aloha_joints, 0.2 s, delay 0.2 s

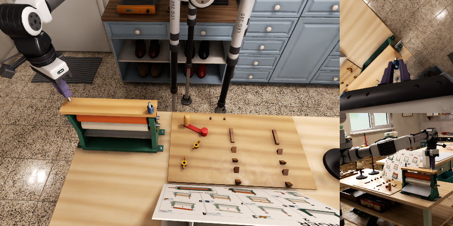R joints 68 100 -86 83 100 -95 27, 758 -254 243, 0 1 -100, -20 -98 -1, 16. Torso joints 662. Base. Camera 1031 214 707, -55 -25 -80, -38 92 -2
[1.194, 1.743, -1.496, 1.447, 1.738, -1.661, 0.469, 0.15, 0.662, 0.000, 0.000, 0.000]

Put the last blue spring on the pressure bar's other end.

[1.196, 1.737, -1.515, 1.455, 1.734, -1.640, 0.471, 0.08, 0.662, 0.000, 0.000, 0.000]
